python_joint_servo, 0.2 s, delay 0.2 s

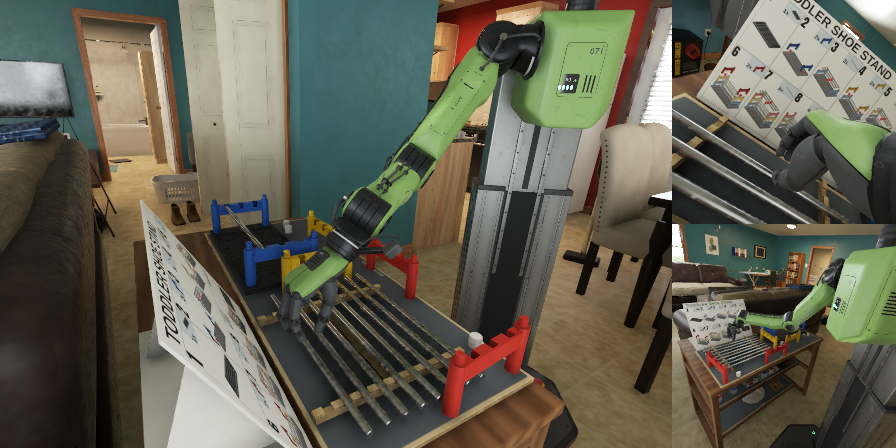R joints 20 30 66 -59 46, 561 -490 70, 4 -5 -100, 65 -76 6, 21, tips 15 29 124, 23 64 126, 6 65 125, -10 40 66. Torso joints 769. Base. Camera 1044 -356 441, -92 -18 -34, -20 98 3
arm.servo_j([0.353, 0.525, 1.157, -1.023, 0.804])
arm.gripper.move(0.021)
arm.move_thumb(0.015, 0.029, 0.124)
arm.move_index(0.023, 0.064, 0.126)
arm.move_middle(0.006, 0.065, 0.125)
arm.move_ring(-0.010, 0.040, 0.066)
torso.move(0.769)
base.move(0.000, 0.000, 0.000)

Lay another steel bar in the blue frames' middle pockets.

arm.servo_j([0.392, 0.497, 1.011, -0.932, 0.782])
arm.gripper.move(0.015)
arm.move_thumb(0.015, 0.031, 0.125)
arm.move_index(0.023, 0.064, 0.125)
arm.move_middle(0.006, 0.064, 0.126)
